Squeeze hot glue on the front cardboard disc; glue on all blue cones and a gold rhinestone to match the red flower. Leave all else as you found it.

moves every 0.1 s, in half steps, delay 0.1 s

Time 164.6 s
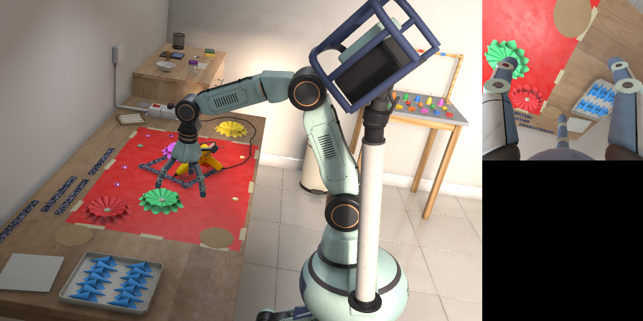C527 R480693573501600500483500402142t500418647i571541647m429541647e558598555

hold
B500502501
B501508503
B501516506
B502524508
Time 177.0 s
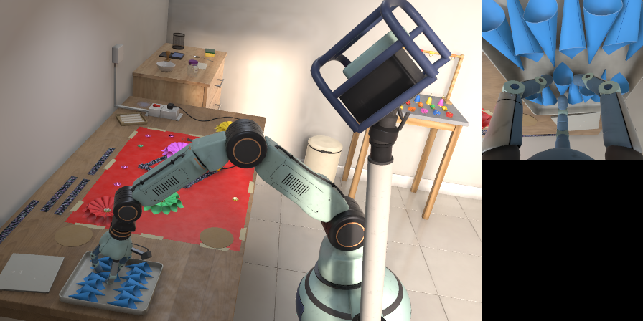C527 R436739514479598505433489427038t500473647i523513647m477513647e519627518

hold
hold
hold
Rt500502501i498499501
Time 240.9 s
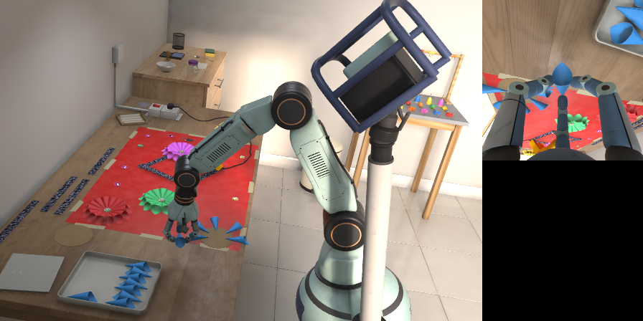C527 R489725550500599516413492549032t500477648i518512646m477513647e549600530

R579540540507556499500
R543554521505538498500
R516546509503522497500
R504528501503508499500
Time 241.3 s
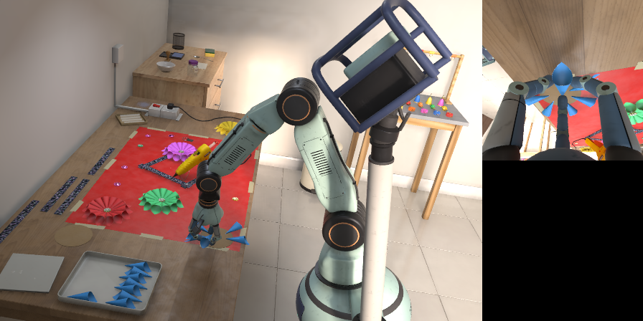C527 R504734558508598519437491577032t500477648i518512646m477513647e547602532

hold
R500502500500500500500
hold
hold
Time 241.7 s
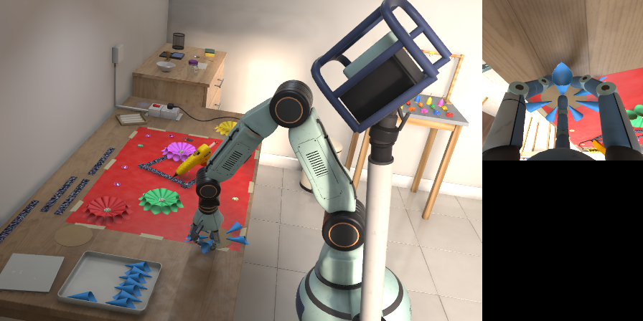C527 R504736558509598519439490578032t500477648i518512646m477513647e545603533

R499508502
R501516503
R499516502
R500514500
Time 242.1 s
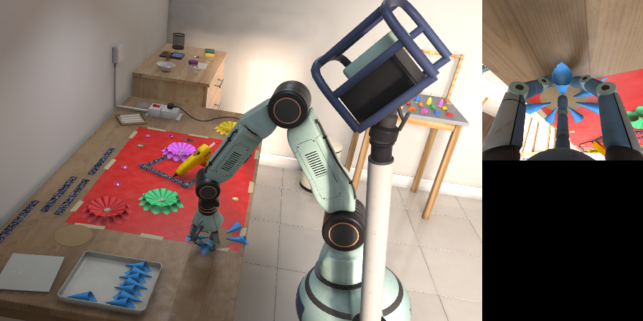C527 R504739558509598519439490578032t500477648i518512646m477513647e544604533

R500508500
hold
hold
hold
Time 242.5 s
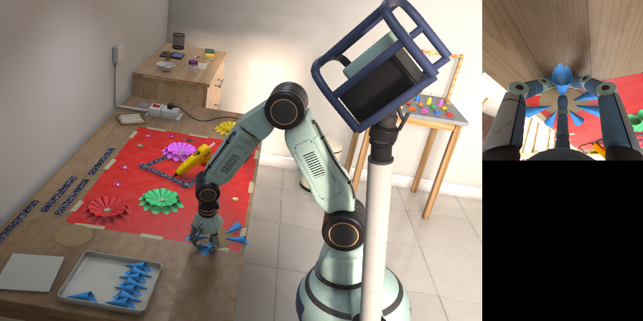C527 R504740558509598519439490578032t500477648i518512646m477513647e543605533

hold
hold
hold
hold
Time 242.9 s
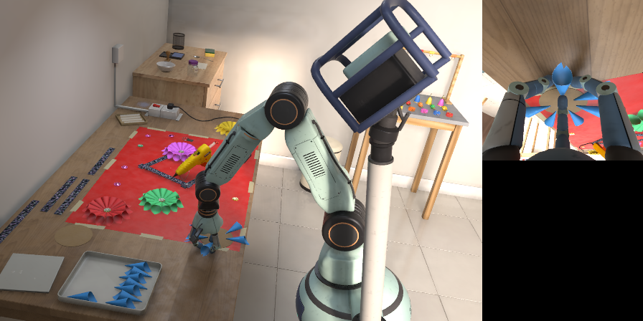C527 R504740558509598519439490578032t500477648i518512646m477513647e543604533

hold
hold
Ri498498499
Rt500501500i499499500
Rt500499500i501500500m499500500
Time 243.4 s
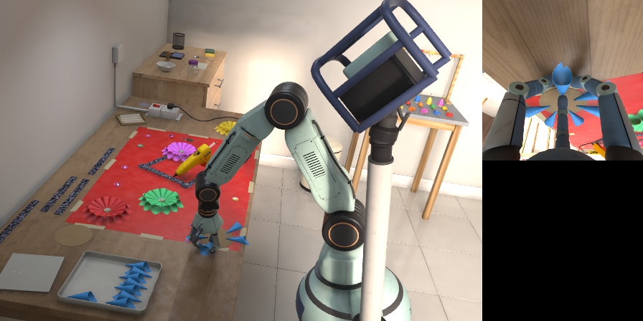C527 R504740558509598519439490578032t500477648i518512646m477513647e543604533

Rt500497500i503501500m497502500
R500492500t500496500i504502500
R500482500m501500500
R501466498502498501500t500497499i502501500m502499500
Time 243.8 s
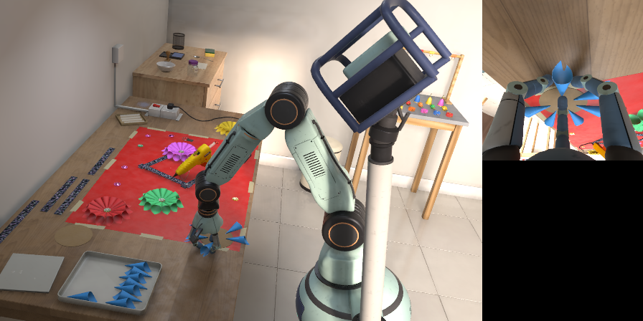C527 R504739558509598519438490578038t500473648i521513646m474515647e544603533

R497454497500496500500t500499499i501500501
R481448484498486499500t500500499
R458452466496474500500t500501499i501500501
R430466442494460500500
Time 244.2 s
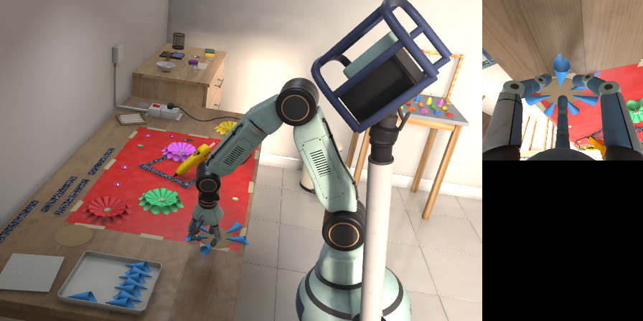C527 R501729556507598519432490573038t500472647i523514647m477514647e550599530

R411484426493448497500
R397494414492434499500
R392500410491426501500
R390500409493422501500
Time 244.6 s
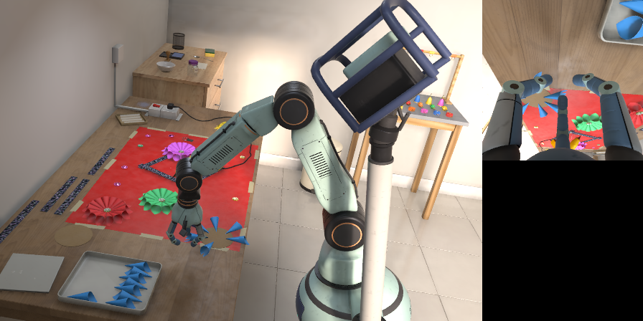C527 R481725539501599515408494539038t500473647i523514647m477514647e542604526

R388500408495418502500
R390500409496416505500
R390502409498416506500
R391502411501420509500
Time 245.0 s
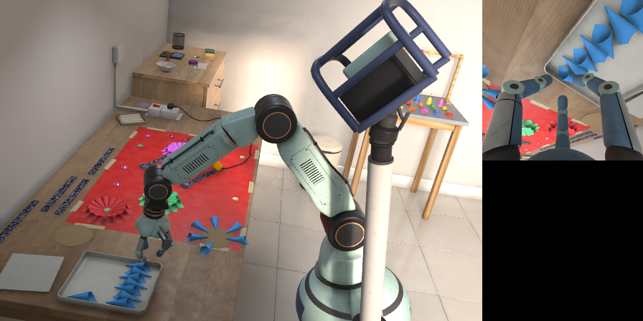C527 R456725519492599509403494478038t500473647i523514647m477514647e531614519

R391502411503424510500
R391502411503430510500
R398510416503438508500
R420526436503452508500
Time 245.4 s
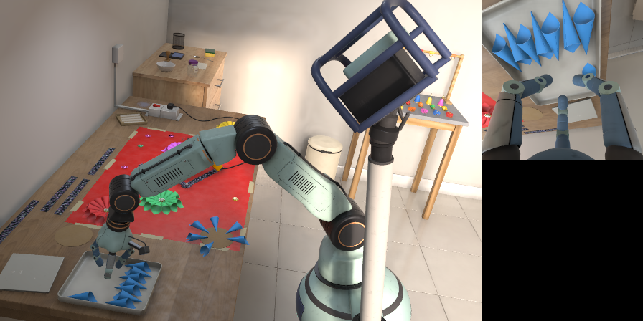C527 R432726499483598504429491430038t500473647i523514647m477514647e519628511

R442538456501466507500
R470534477500482504500
R489524496501492503500
hold
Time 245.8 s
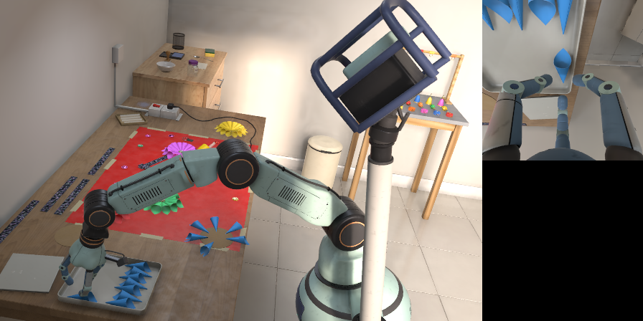C527 R422732491480598502446490416038t500473647i523514647m477514647e514638508

hold
hold
hold
R499514508
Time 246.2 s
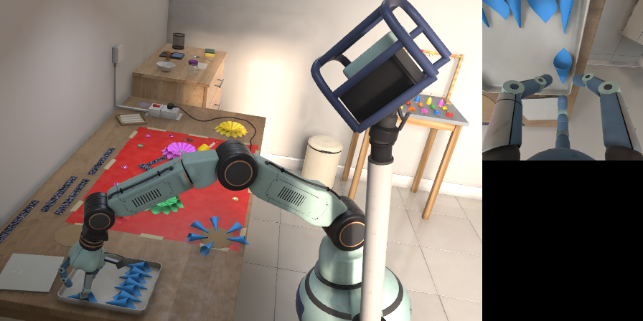C527 R422733491479598502447490416038t500473647i523514647m477514647e514638508

R498526516498498499500
R499524519498494499500
R500514515499490502500
R503510514500488500500
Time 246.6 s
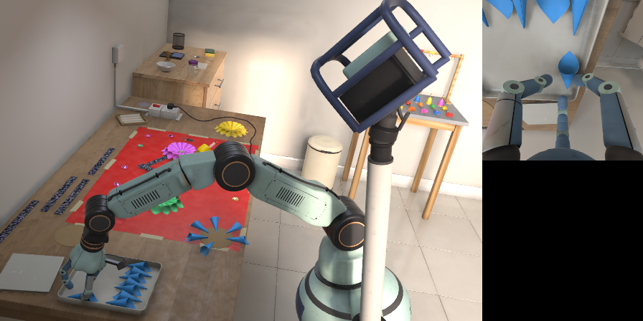C527 R422737494479598500451489414038t500473647i523514647m477514647e513639510

R504508512500488500500
R504506510500490500500
R505504509500492500500
R505504504
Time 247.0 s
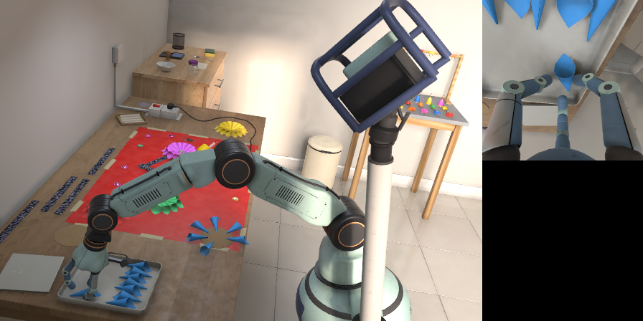C527 R423739497479598498457489410038t500473647i523514647m477514647e513639512

R507504499500498500500
R509504495
R508504497
hold
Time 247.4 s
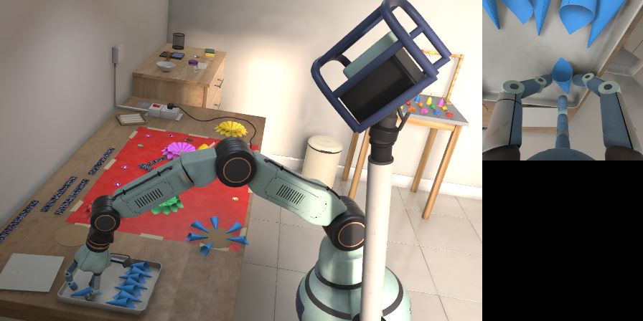C527 R424740496479598498458489410038t500473647i523514647m477514647e513638512

hold
hold
R503498497500490500500
R508498497500480500500
R510498497500478500500
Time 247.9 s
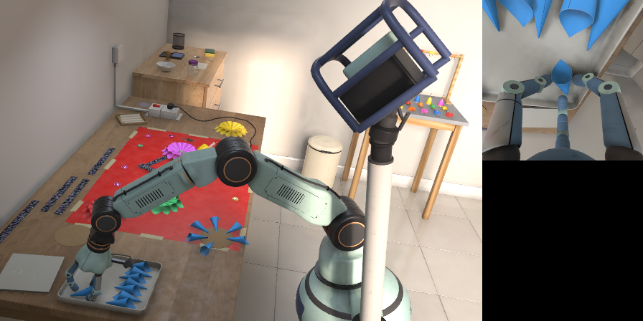C527 R425740496479598497463489408038t500473647i523514647m477514647e514637512

R509498499501478498500
R504500500
R500500500500496500500
hold
